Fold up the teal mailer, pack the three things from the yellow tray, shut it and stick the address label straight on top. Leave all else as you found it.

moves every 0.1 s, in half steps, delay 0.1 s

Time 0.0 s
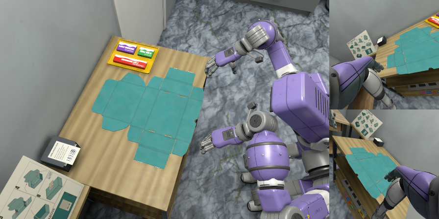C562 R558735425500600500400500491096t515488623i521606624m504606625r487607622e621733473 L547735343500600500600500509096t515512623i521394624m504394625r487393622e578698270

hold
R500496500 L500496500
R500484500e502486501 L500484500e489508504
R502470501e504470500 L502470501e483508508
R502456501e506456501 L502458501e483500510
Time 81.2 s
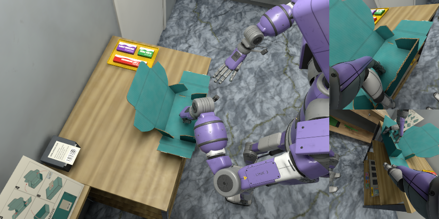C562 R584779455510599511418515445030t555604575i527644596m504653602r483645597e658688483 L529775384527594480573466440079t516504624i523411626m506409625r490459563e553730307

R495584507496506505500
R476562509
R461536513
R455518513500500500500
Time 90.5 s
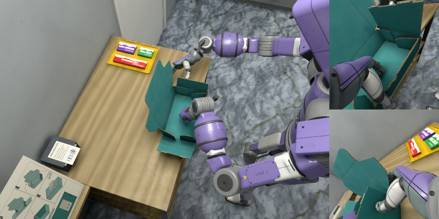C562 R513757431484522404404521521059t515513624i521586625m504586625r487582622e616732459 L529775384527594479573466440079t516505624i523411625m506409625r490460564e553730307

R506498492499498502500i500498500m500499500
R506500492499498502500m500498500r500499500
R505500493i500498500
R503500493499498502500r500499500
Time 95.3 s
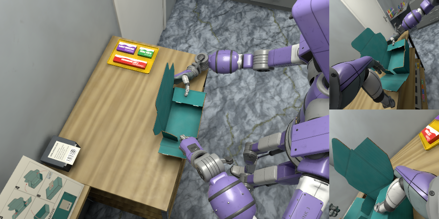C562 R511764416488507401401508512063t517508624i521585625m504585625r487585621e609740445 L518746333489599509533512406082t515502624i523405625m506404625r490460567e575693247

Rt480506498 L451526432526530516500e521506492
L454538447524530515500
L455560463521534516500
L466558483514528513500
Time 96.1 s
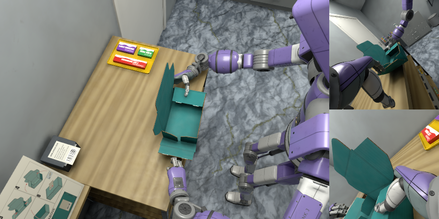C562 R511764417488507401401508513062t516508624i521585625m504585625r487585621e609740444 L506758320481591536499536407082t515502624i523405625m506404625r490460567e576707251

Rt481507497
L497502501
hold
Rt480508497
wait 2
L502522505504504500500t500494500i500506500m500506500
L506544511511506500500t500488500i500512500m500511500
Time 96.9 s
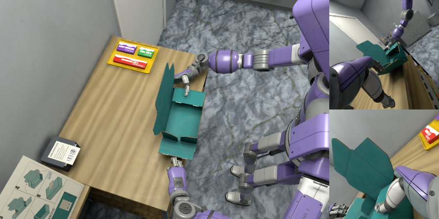C562 R511764417488507401401508513062t516508624i521585625m504585625r487585621e609740444 L506759320481591536499537407079t515500624i523407625m506406625r490460567e576708252

L509558515515506500500t500488500i500512500m500512500
L506554516515506500500t500489500i500510500m500511500
L507548525513506501500t501491500i500504500m500504499r500500499
Rt480508497 L509536535511508500500t501500500m500501500
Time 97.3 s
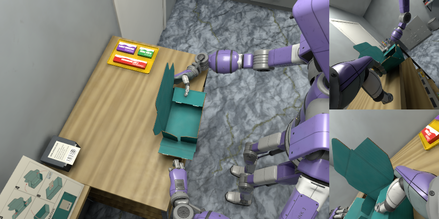C562 R511764416488507401401508513062t516508624i521585625m504585625r487585621e609740445 L508768324483587546495545411053t515487624i523420625m506419625r490460566e577719258

L509512543506508501500t500499500i500501500m500501500
L509488550501508498500t500486498i500508499m500509499r500500498
L506470551496506498500t501473495i499514498m500514497r500500497e482488501
L505462548496508500500t500502500i500499500m500499500r500500501
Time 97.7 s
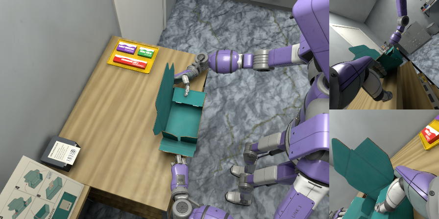C562 R511764416488507401401508513062t515508624i521585625m504585625r487585621e609740445 L510769333485586549490548413037t515478624i523425625m506425624r490460565e575721260

Rt480509497 L505462548496506500500
L506466551494504499500
Rt479509497 L508472552492504499500
L509476550493504501500
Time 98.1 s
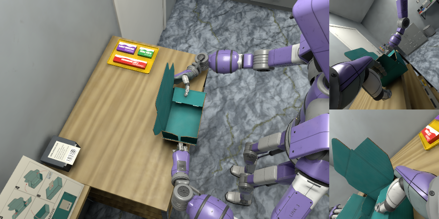C562 R511764416488507401401508513062t515508624i521585625m504585625r487585621e609740445 L512761344487588545486544411047t515484624i523422625m506422625r490460566e571718261

L508482552493504501500
L510486552491504500500m500499501
L507490553487506501500
L509496554487508501500
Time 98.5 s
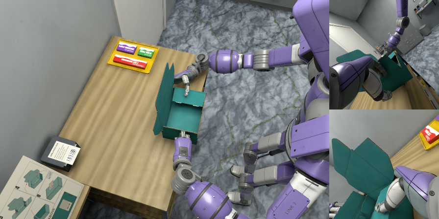C562 R511764417488507401401508513062t515508624i521585625m504585625r487585621e609740445 L514758353488590541484539409047t515484624i523422625m506422625r490460566e567718265

L509506554484506502500e467498529
L510516552484504502500
L510530546487504501500
Rt480509497 L510538542488504501500i501492502
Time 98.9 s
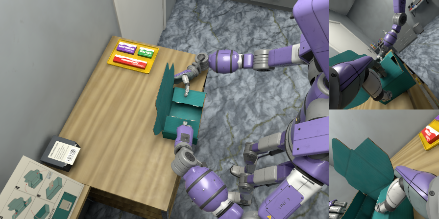C562 R511764416488507401401508513062t515508624i521585625m504585625r487585621e609739445 L516759362488594531480528406044t515484624i523428624m506421626r490460566e561719271

L504538530486500507500i501491502
L502538521482498512500i501493501m500501499
L501534512478496514500
L501532507474494515500i501499500
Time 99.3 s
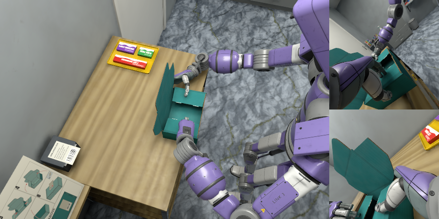C562 R511764417488507401401508513062t515508625i521586625m504585625r487585621e609740445 L518766368481596520478515404049t515484624i524418626m506422625r490460566e559720275

Rt481509497 L500530504471492516500i501501500m500500501
L501528503470492517500
L499526502469490517500i500502500
L499524502469490515500i500503499
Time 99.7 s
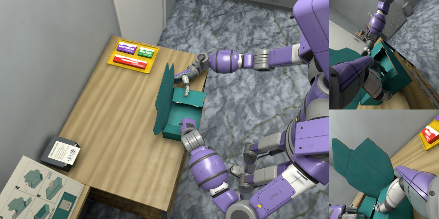C562 R511764417488507401401508513062t515508625i521586625m504585625r487585621e609740445 L518771368471596502482496402049t515484624i525418626m506421625r490460566e557721279

L498522504468490514500
L497520503470490513500i500502500m501500500
Rt482509497 L497512503482492507500i499502500
hold
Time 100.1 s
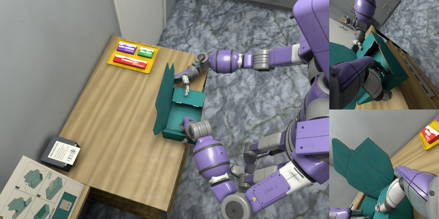C562 R511764417488507401401508513062t515508625i521586625m504585625r487585621e609740445 L518774368463591480491475404048t515484624i524421625m507421626r490460566e554723286

L496502498497500501500
Li500502501m499500500
R502518501
Rt482508497
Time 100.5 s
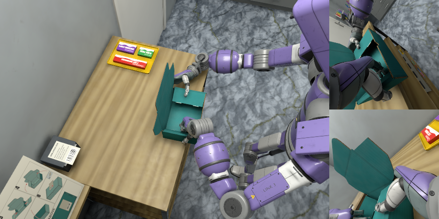C562 R511764417488507401401508513061t515509624i521586625m504585625r487585621e609740445 L518774368462590478492473404048t515484624i524421626m506421626r490460566e554723286

Rt483508497 Li499503500
Lm500501500
Lt500495500i500502499m500505499
L497502497
Rt483507498 L496502494i500501500m500502500
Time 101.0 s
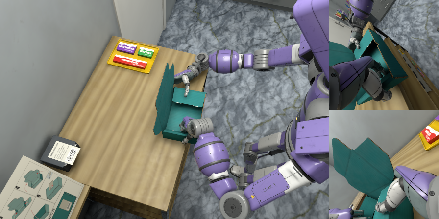C562 R511764416488507401401508513061t515510624i521586625m504585625r487585621e609740445 L518774368462590478492473404043t515481624i524422625m506424625r490460566e554723286

Rt483506498 L497502492t500497500m501500500
L496502494t500497500
L498502495t500497500i500501500
L498502495t500497501m500501500
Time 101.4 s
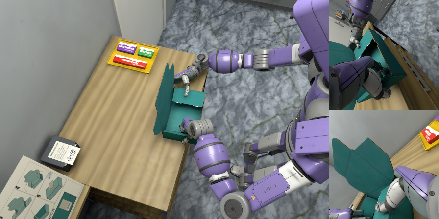C562 R511764417488507401401508513062t515509624i521586625m504585625r487585621e609740445 L518774366462590478492473404041t515478624i524421626m507422625r490460566e555723285

Rt484506498 L497502492t500497501i500501500
L497502492t500496500
L497500492t500495500
Lt499495500
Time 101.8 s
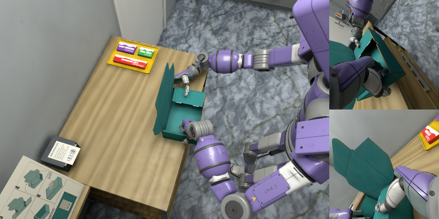C562 R511764417488507401401508513062t515509624i521586625m504585625r487585621e609740445 L518774365462590479492474404038t516474625i524420626m507422626r490460566e555722283

Lt499496500
L497502497503502497500t500496500
Rt485506498 L497502497511504496500t500495500
L498502495515504496500t500495500
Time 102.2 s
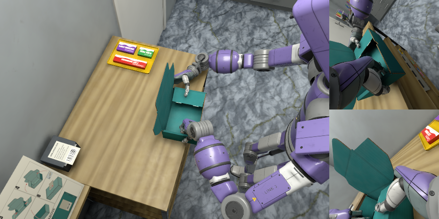C562 R511764417488507401401508513062t515509625i521586625m504585625r487585621e609740445 L518773365463591480490475404032t515468625i524420626m507422626r490459566e555722282

L496500494517504497500t500495500
L497500492517506497500t501493497i499505499m499505499
L496502494517506497500t502479491i499512498m499512497r500500497
L498502495512504497500t504468483i498519496m499518494
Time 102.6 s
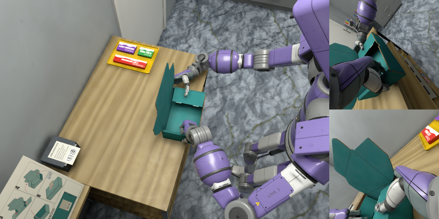C562 R511764417488507401401508513062t515509625i521586625m504585625r487585621e609740445 L518773365464593492486487402026t515464624i524422625m506424625r490459566e558721277

L498502499t504468483i499517497m500516495r500500497
Lt504468483m500512496r500500497
L501502507503500499500t503469484m500507499r500499498
Lt503468483r500499498
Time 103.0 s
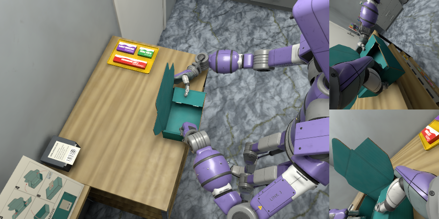C562 R511764417488507401401508513062t515509624i521586625m504585625r487585621e609740445 L517773363464593496485490402004t516457622i523438623m506437622r490458561e558720275

Li499505499m500506498r500499498
Rt485505498 Lm500508497r500499498
L500502509506502492500t502474486i500504499m500506498r500500498
L498504505512504483500t502477488i500503499m500505499r500500498
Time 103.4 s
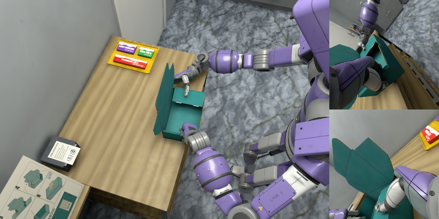C562 R511764417488507401401508513062t515509624i521586625m504585625r487585621e609739445 L517773363465593497485491402004t516456622i522437624m506436623r490456558e559720275

R503520499 L495506502516504479500t501478489i500502499m499504499
L494508499519504478500t501479490i500501499m499503499r500501498
Rt485505498 L494514499515504480500t501480491r500501499
Rt485504498 L494520499t501479489i500499500m500502499
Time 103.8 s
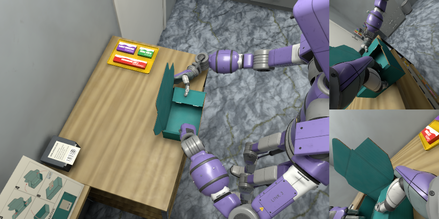C562 R511764417488507401401508513061t515510624i521586625m504585625r487585621e609739444 L517773363478597509480505402006t515457623i523437623m505436623r489455557e559719274

L496528500t501478490
Rm499500500 L496534500t503479491i500502500m500503499
Rt485502498 L496536500t503480491
hold
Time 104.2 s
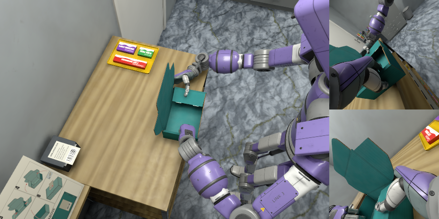C562 R511764417488507401401508513060t516511624i521586625m504586625r487585621e609739444 L517773364477597511480506402006t516458623i523437623m506437623r489456557e559720274

R498522499t485501498i499499500 Lr500501499
Rt485500498
hold
hold
Rt483500497i501500500 L493504501500500500500
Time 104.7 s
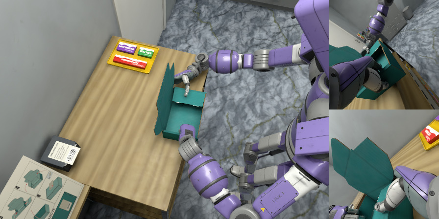C562 R511764417488507401401508512061t516510624i520585625m503586625r487585621e608739444 L517773364477597511480506402006t516458623i523437623m506437623r489456557e559720274

hold
Rm501500500 L494504504t502481491
Rt482502498 Lt501480491i499504499m500506498
hold
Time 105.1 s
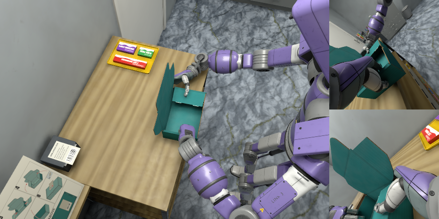C562 R511764417488507401401508513063t517508624i521585625m504586625r487585621e609740444 L517773363476596510479505402005t517457623i523437624m506436623r489456557e559719274

Rt482502498 L497502501500500500500
Rt482503498
Rt481503498
Li500505498m500507497
Rt481504498 L497502501500500500500t500480491
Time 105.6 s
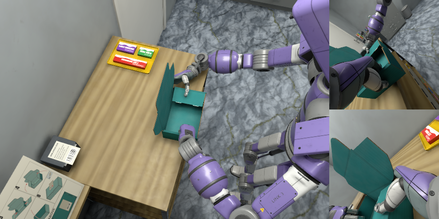C562 R511764417488507401401508513064t516507624i521585625m504586625r487585621e609739444 L517773363475596510479505402004t517456623i523437624m506436624r489456557e559719273

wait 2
Rt481505497
Lt500484493i499504499m500506497
Rt481506497 L499516502501498494500t500494498i500502500m500502499
L501532503501496487500t500501500i500499500m500499500
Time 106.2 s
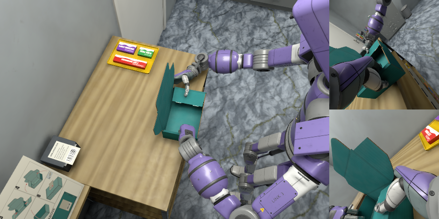C562 R511764417488507401401508513063t515508624i521585625m504586625r487585621e609739444 L517773363476596510479505402005t517457623i523436624m506436623r489456556e559719274

L500536500501496487500r500500501
Lt500500499i500497500m500497500r500500501
L500534496t500499499i500497500m500497500
Lt500503499i500494501m500494501r500501502
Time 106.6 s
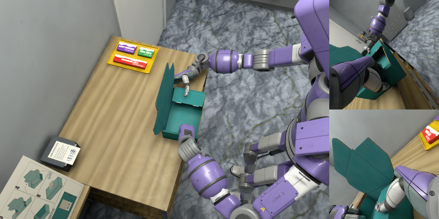C562 R511764417488507401401508513062t515509624i521586625m504586625r487585621e608739444 L517773364478597512480508402013t516462624i523434623m506433623r489456554e559720274

Lt500515499i500490501m500492501r500502507
Rt482503497 Lt499519499m500494501r501503508
Lt499513501i500496501m500498501r500501510
Lt499504501i501500501m500501501r500501511
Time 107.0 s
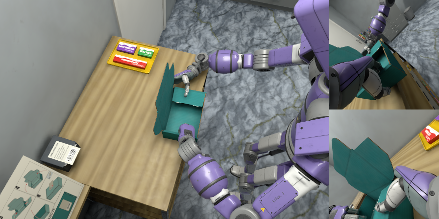C562 R511764417488507401401508513061t515509624i521586625m504586625r487585621e609739444 L517773364477597513480508402038t515478623i523424625m506426625r490460557e559720274

Rt482502498 L500532500486498496500i500502501m500503501r500500511
R503520499 L502530505477494503500i500504500m500502500r500500511
L505528509472494505500r500499511
L505526509471494507500r500499512
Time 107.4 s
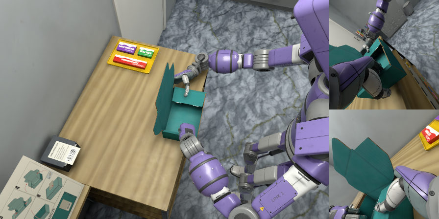C562 R511764417488507401401508512062t515509625i521586625m504586625r487585621e609739445 L517773365472596503483498401034t515478624i523428625m506429625r490461562e558720276

L506522507473494508500r500498513
L506518507474492508500r500497513
L505516509474492508500r499496512
L505514509476494509500
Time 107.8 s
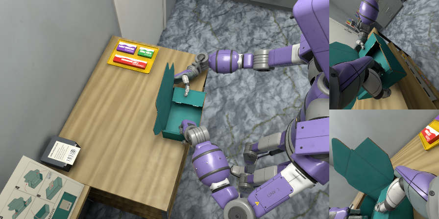C562 R511764417488507401401508513063t515508625i521586625m504586625r487585621e609740445 L518774366466593485489480403034t515478624i523428625m506429625r490459573e555722281

R503520499 L498504505485496509500r500499501
Rt494502499i500498500m500499500 Lr500501495
Rt499502500 Lr500501493
Rt499502500 Li500501500r500501494
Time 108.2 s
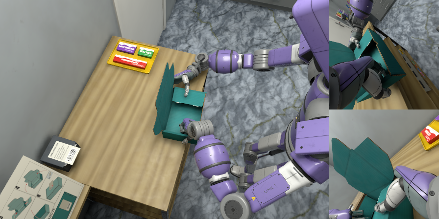C562 R511765417488507401401508513062t519508625i521585625m504585625r487585621e609740444 L518774366462590479492474404034t515478624i524428625m506429625r490459571e554722284

Rm500499500r500494500 Lr500501495
R503516497 Li500502500
R502518496t493502500 L501504498
R502520496r500503500
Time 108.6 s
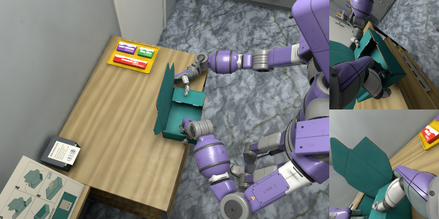C562 R511765417488507401401507512062t524508625i521584625m504584625r487582621e608740444 L518774366462590479492474404034t515478624i524428626m506429625r490460566e554722284

R503520497r500504500
R503520497t490502500m500501500
R503522497 Li500502500
Rt489501500i500501500
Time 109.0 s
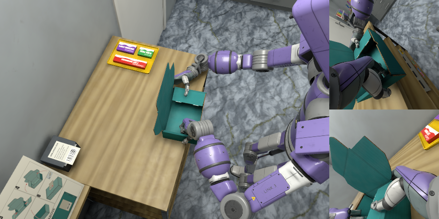C562 R511766417488507401401507512062t527507624i521584625m504585625r487585621e608739444 L518774366462590479492474404034t515478624i524428626m506429625r490460566e554722284

Rt488502500 Lt500495500i500501500m500505500
R504520495t487503500i499500500 L499502497
R504522495t487501500i500501500 L500502496m500502500
Rt485501500 L498502495t500496500m500499500
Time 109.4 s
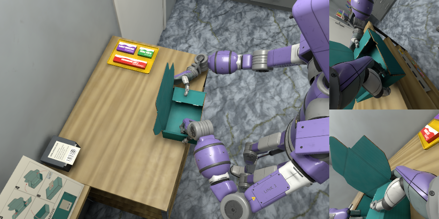C562 R511766417488507401401508512063t529507624i521585625m504585625r487585621e608739444 L518774366462590479492474404028t515473624i524429626m506430626r490460566e555722283

Rt482501500 Lt500496500
Rt480502500 Lt500496500
Rt479503500 Lt500496500
Rt477503499 L497500501t500497500
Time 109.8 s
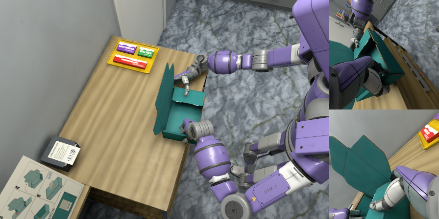C562 R511766417488507401401508512064t528506624i521585625m504585625r487585621e608739444 L518774365462590479492474404024t515468624i524429626m506429626r490460566e555722283

R504520495t476504499 L492496503503500503500t500497500
Rt475504499 L489492504507498505500t500499499i500502499m500502499
Rt474505498 L490494502505498504500t501485495i499509498m500509497r500500499
Rt473505498 L496498500t503472488i498516496m499515494r500500497
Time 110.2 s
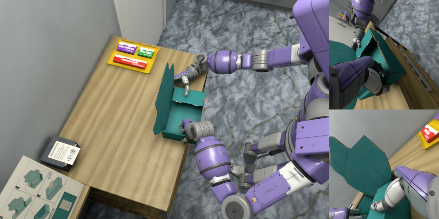C562 R511766417488507401401508512064t525506624i521585625m504585625r487585621e608739444 L517773366460590481493476403020t516467624i524431625m507432625r490460566e555722282

Rt474506498 Lt504465483i498518495m499517493
R505522498t474506498 L500500504503502499500t503469484i499511496m499511496r500500497
L501498507508504497500t503470484m500509497r500500497
R506522496 L502496505514506498500i499507498
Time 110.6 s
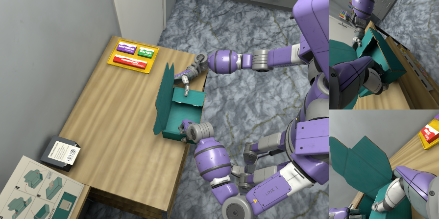C562 R511765417488507401401508512064t522506624i521585625m504585625r487585621e608739444 L516773365460590482493478403005t516460622i523441623m506440622r490460561e555722281

R505522498t477506498 L502496505517508497500i499508498r500499497
R505522498t477507498 L502496505517508497500r500499497
R503520497 L501496507517508497500i499509497m499510496
Rt477507497 L501496507517506497500t502471485r500499498
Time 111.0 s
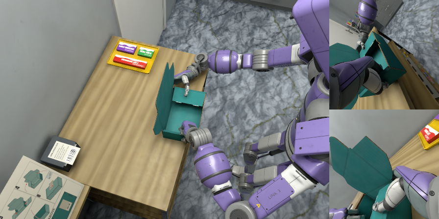C562 R511765417488507401401508512064t520507625i521585625m504585625r487585621e608739444 L516773364461592494487489401004t516459622i523440624m506440623r490459558e558720276

Rt477507497 Lr500499498
hold
R503520497t477507497 Lr500499499
Rt477508497
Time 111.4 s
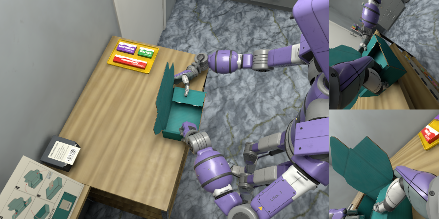C562 R511765417488507401401508512063t518507624i521585625m504585625r487585621e608739444 L516773364462592498486493401004t516459622i523440624m506440623r490457556e558720275

hold
hold
R505522498 L499500506509504491500t502474486i499508497m499509496
R505520498 L497502503515506480500t501477489i499506498m500507497
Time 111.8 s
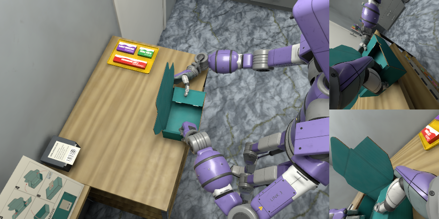C562 R511764417488507401401508512062t516508624i521585625m504585625r487585621e609739444 L517773364464593500485494401004t516459622i523440624m506439623r490457556e558720275

L493502501519508476500t500479490i499505498m500506497
L491502500519506478500t500480491
R503522499 L493508501513504486500t500481491i500504498m500505498
Rt480506497 L495516502t500481492
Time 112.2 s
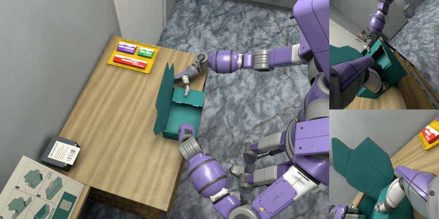C562 R511764417488507401401508513061t516509624i521586625m504585625r487585621e609739444 L516773364477596513480508402004t516460622i523440623m506440623r490456556e558719274

R503520499 L497524501t500482492i500503499m500504498
L497528501
Rt480505497 L497528501t502482492i499504499m499505498
Rt480504497i499499500 L497528501
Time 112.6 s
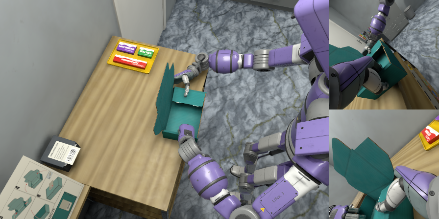C562 R511764417488507401401508513061t515510624i521586625m504586625r487585621e609739444 L516773364475596513480509402004t516460622i523441623m506440623r490456556e559719274

Rm499499500 Lt502483493
Rt480503497
hold
Rt481503497i500498501
Ri500498500 Li500503499
R501520498 L497532501
Rt481502497 L497536501
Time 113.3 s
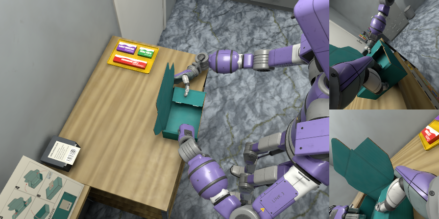C562 R511764417488507401401508513061t514509625i521585625m503585625r487585621e609739444 L516773364475596513480509402005t516460623i523441623m506440623r490456556e559719274

Lm500504498
Ri501499500
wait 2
Rt482501496m501500500 L496540498
L496544498
hold
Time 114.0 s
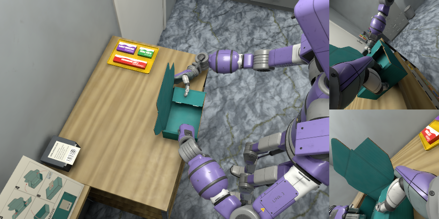C562 R511764416488507401401508513060t514511624i521585625m504585625r487585621e609739444 L516773365474596514480509402005t516461623i523441623m506440623r490456555e559719274

Rt483499497i500499500 L498544499
hold
Rt483498498
hold
Rt483498498
L495504502500500500500
Rt484498498i499499501
R503522499 Lt501481492i499506498m500507497
